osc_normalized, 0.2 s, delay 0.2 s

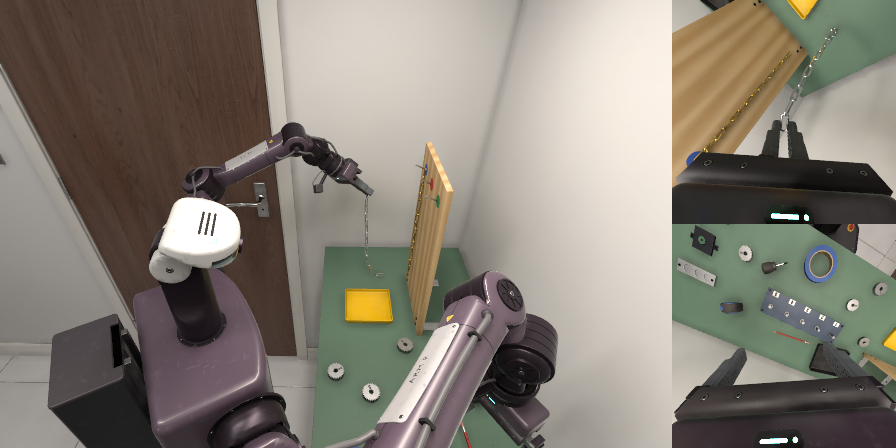R 399 -331 342, 0 0 -100, 0 100 0, 110. L 620 344 350, 67 -36 -65, 4 89 -45, 11. Base. Camera 62 -454 948, 39 70 -60, 87 -49 0

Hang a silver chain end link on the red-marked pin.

[0.000, 0.000, 0.000, 0.000, 0.000, 0.000, -1.00, -0.007, -0.137, 0.253, 0.074, -0.250, -0.107, 1.00, 0.000, 0.000, 0.000]
